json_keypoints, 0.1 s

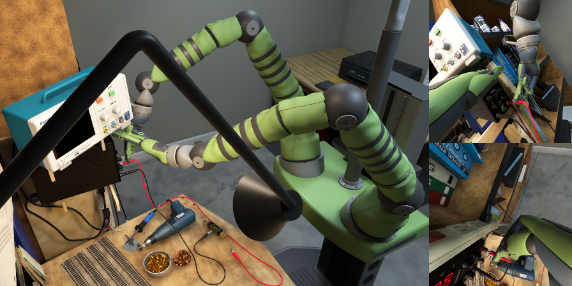R 703 -273 1150, 38 74 -55, 14 -63 -76, 0, tips 17 35 146, 15 54 144, 6 36 67. L 693 -202 1163, 44 -46 -77, -52 57 -63, 36, tips 63 -122 85, 27 -162 112, 4 -183 106. Camera 871 675 1848, -37 -73 -57, -89 45 0
{"right": {"points": [657.0, -362.4, 1215.4, 701.8, -267.0, 1157.2, 704.6, -279.7, 1142.0], "thumb": [16.6, 35.1, 146.1], "index": [14.6, 54.4, 143.7], "middle": [6.4, 35.8, 67.0]}, "left": {"points": [641.1, -146.8, 1256.3, 678.8, -185.8, 1145.6, 708.1, -217.9, 1181.1], "thumb": [63.0, -121.6, 85.1], "index": [27.2, -162.4, 112.1], "middle": [3.9, -183.0, 106.1]}}

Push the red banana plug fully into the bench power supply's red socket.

{"right": {"points": [663.4, -362.4, 1215.1, 708.1, -266.9, 1156.9, 710.9, -279.5, 1141.7], "thumb": [16.3, 42.9, 145.2], "index": [15.8, 46.3, 140.6], "middle": [6.7, 36.3, 66.2]}, "left": {"points": [644.3, -149.2, 1239.3, 678.6, -186.3, 1128.6, 701.7, -211.2, 1151.7], "thumb": [62.8, -121.7, 85.1], "index": [27.2, -162.5, 111.9], "middle": [5.1, -145.0, 142.1]}}
